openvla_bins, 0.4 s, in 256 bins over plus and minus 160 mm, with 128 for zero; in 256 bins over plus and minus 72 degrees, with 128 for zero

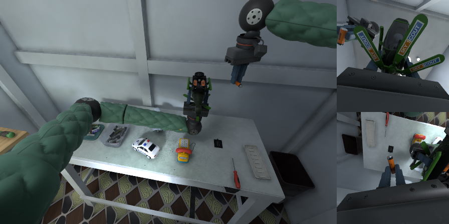R 265 -125 533, 5 76 64, -97 19 -15, 14. L 124 -87 562, -1 -77 -64, -99 -9 12, 57. Base. Head 9 39. Camera 689, 0 -77 -64

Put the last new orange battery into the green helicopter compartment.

50 108 108 129 151 145 24 128 128 128 128 128 128 109 128 128 128 128 128
